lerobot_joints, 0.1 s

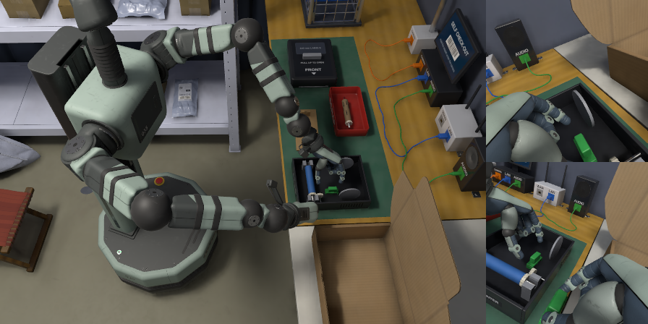R joints 111 26 49 74 12 -26 -30, 625 -64 888, -22 48 -85, 92 39 -1, 15, tips 13 20 105, 13 58 106, 5 38 53, -9 36 47. L joints 117 10 33 80 20 8 21, 676 72 853, 20 -49 -85, -92 -39 1, 36, tips 13 -6 104, 13 -72 106, 5 -36 62, -8 -34 55. Torso joints 630. Base. Camera 696 -671 1995, -21 52 -83, 93 36 -2
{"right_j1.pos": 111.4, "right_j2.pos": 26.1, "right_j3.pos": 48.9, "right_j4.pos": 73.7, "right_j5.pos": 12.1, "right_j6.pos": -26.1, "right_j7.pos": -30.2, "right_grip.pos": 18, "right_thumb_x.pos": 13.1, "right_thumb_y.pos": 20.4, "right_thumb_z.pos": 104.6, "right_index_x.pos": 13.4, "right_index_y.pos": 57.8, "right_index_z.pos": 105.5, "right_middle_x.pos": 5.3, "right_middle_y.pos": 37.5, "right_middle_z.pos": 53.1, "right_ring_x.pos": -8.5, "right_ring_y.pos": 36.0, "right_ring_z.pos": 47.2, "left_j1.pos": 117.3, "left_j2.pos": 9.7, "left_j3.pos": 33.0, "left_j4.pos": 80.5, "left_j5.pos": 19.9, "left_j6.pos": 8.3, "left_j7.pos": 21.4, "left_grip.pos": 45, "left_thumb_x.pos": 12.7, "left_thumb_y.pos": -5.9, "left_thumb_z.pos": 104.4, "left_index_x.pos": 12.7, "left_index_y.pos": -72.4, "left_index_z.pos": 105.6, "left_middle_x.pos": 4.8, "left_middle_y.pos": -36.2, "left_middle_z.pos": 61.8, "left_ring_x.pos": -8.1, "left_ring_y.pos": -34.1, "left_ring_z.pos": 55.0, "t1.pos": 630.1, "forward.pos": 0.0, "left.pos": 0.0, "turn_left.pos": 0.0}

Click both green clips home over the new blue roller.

{"right_j1.pos": 111.3, "right_j2.pos": 26.1, "right_j3.pos": 48.9, "right_j4.pos": 73.6, "right_j5.pos": 12.1, "right_j6.pos": -26.2, "right_j7.pos": -30.2, "right_grip.pos": 0, "right_thumb_x.pos": 14.3, "right_thumb_y.pos": 36.0, "right_thumb_z.pos": 100.4, "right_index_x.pos": 14.9, "right_index_y.pos": 42.3, "right_index_z.pos": 100.6, "right_middle_x.pos": 5.3, "right_middle_y.pos": 37.5, "right_middle_z.pos": 53.1, "right_ring_x.pos": -8.5, "right_ring_y.pos": 36.1, "right_ring_z.pos": 47.1, "left_j1.pos": 115.4, "left_j2.pos": 9.5, "left_j3.pos": 32.6, "left_j4.pos": 77.9, "left_j5.pos": 18.3, "left_j6.pos": 7.2, "left_j7.pos": 20.3, "left_grip.pos": 36, "left_thumb_x.pos": 12.7, "left_thumb_y.pos": -11.9, "left_thumb_z.pos": 104.4, "left_index_x.pos": 12.7, "left_index_y.pos": -68.4, "left_index_z.pos": 105.6, "left_middle_x.pos": 4.8, "left_middle_y.pos": -36.2, "left_middle_z.pos": 61.9, "left_ring_x.pos": -8.1, "left_ring_y.pos": -34.1, "left_ring_z.pos": 55.1, "t1.pos": 630.1, "forward.pos": 0.0, "left.pos": 0.0, "turn_left.pos": 0.0}
